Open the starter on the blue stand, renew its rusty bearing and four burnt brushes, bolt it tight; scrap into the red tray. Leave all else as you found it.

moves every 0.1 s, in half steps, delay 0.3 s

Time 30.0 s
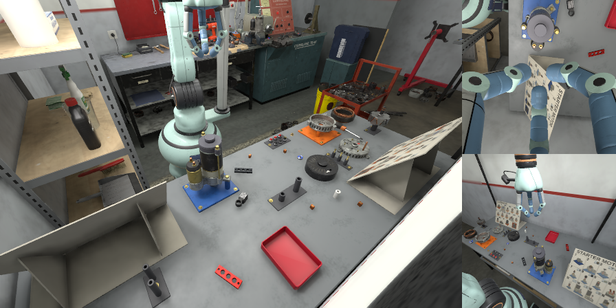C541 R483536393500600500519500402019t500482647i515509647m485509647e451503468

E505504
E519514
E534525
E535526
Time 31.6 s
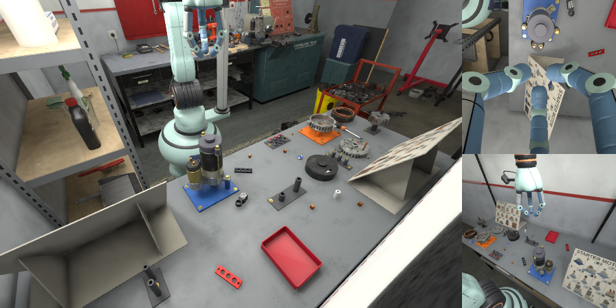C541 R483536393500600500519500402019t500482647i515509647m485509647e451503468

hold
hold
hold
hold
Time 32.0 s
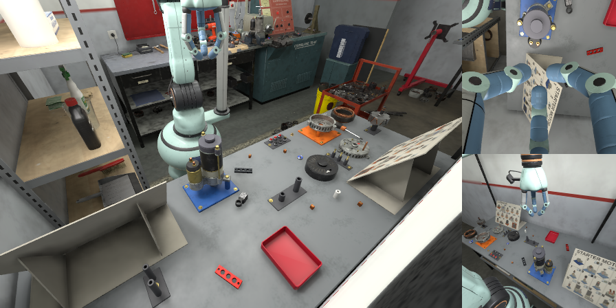C541 R482536389500600500519500402019t500482647i515509647m485509647e450503465

hold
hold
hold
hold
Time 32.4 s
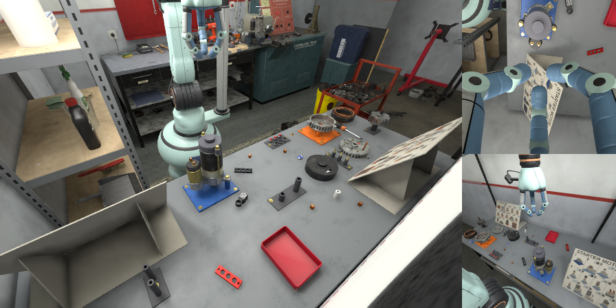C541 R482536390500600500519500402019t500482647i515509647m485509647e450503465

R500502498
R501508496
R505538489
R506568481
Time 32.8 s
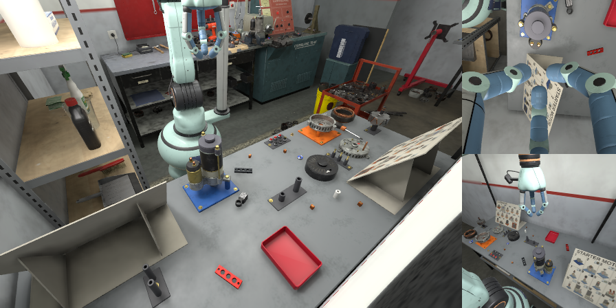C541 R482536390500600500519500402019t500482647i515509647m485509647e450503465

R509586478
R510592476
R509592478
R507594479
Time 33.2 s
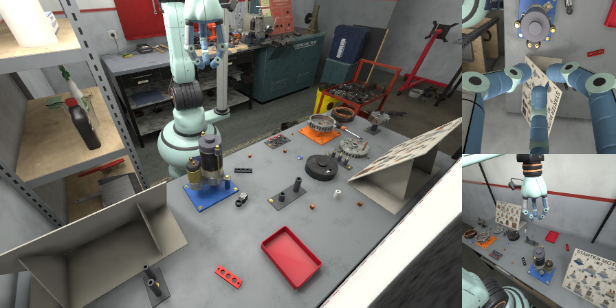C541 R483544388500600500519500402019t500482647i515509647m485509647e451503465

R507596479
R506594481
R506584485
R505572487
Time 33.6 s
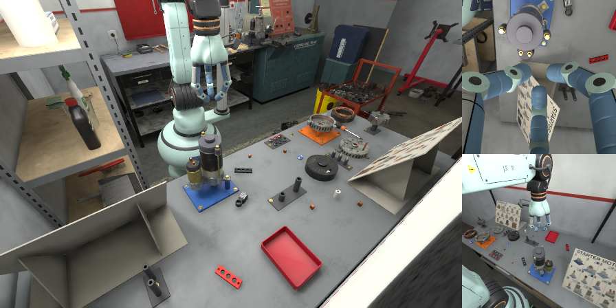C541 R485564383500600500519500402019t500482647i515509647m485509647e452503463

R504556493
R501538496
R500520500
hold
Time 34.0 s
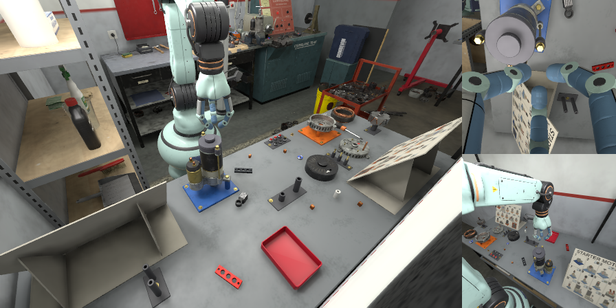C541 R486583379500600500519500402019t500482647i515509647m485509647e454503457

hold
R500500500
R500502500500506500500
R500504500500540500500
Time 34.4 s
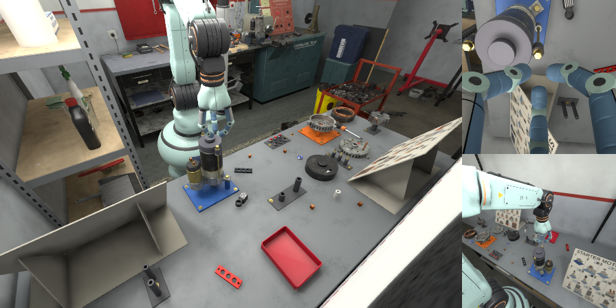C541 R487589379500600500519500402019t500482647i515509647m485509647e454503456

R500506500500578500500
R500510500500596500500
R500514502500598500500
R500514502500598500500
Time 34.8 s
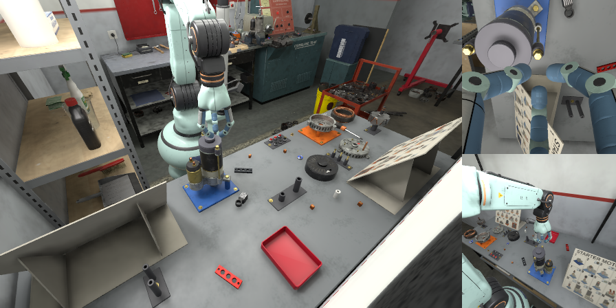C541 R487589379500600500506500400019t500482647i515509647m485509647e454503456

R500514500500598500500
R500514500500598500500
R501514502500598500500
R501512502500598500500
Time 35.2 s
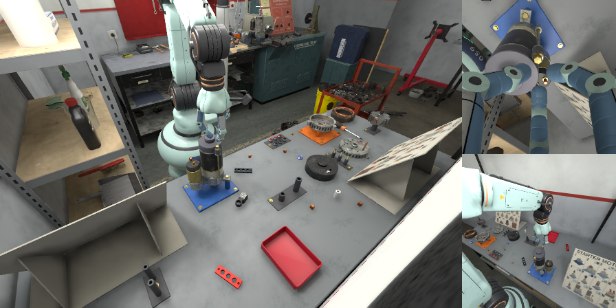C541 R487592379500600500438500421019t500482647i515509647m485509647e455503455

R500510500500598500500
R500508500500598500500
R500506500500590500500
R500502500500556500500
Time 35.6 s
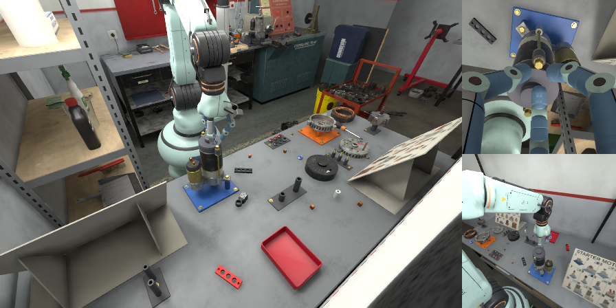C541 R487595379500600500401500484019t500482647i515509647m485509647e455503454

R500500500500520500500
hold
hold
R500518500
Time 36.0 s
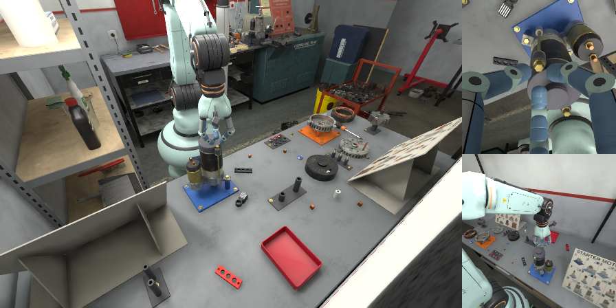C541 R487596379500600501410500543019t500482647i515509647m485509647e455503454

R500532500
R500530500
R502520500498498500500
R502510500
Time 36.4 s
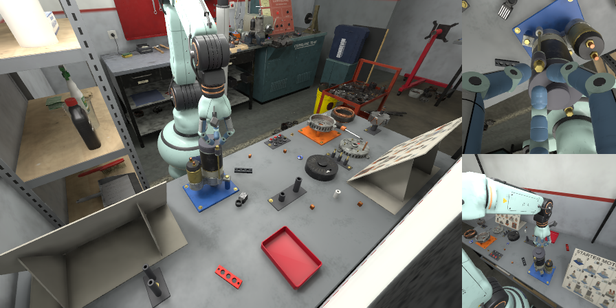C541 R487597379500600500411500545019t500482647i515509647m485509647e455503454

hold
hold
Rm498500501
Rt500505500i496497500m502498501
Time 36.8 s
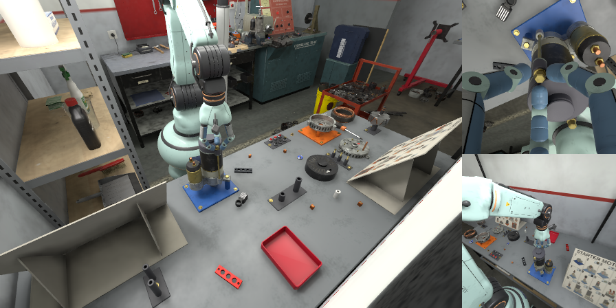C541 R487602379500600500410500544018t500482647i515509647m486509646e456503452

hold
Rt500505500i496497500
Rt500505500i495497500m503498501
Rt500505500i499500500m503498501
Rt500505500
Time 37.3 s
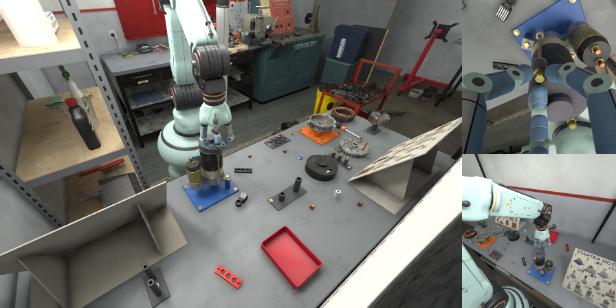C541 R487602379500600500410500544013t500486647i513507647m488508646e456503452

Rt500504498i493496496m503498498
Rt500508495i487492492m508495494
R499506498500492500500t500511492i483490489m513492491
R498504500500454500500t500511493i484490490
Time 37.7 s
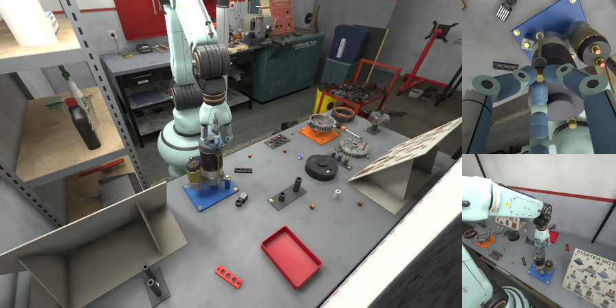C541 R487602379500600500410500544007t500490648i511507647m491506646e456503452

R500502500500414502500i486491491
R500502500500394502500
R500504500500392500500t500510495i487491492m512494493
R500504500500390500500t500506497i493494496m507498497
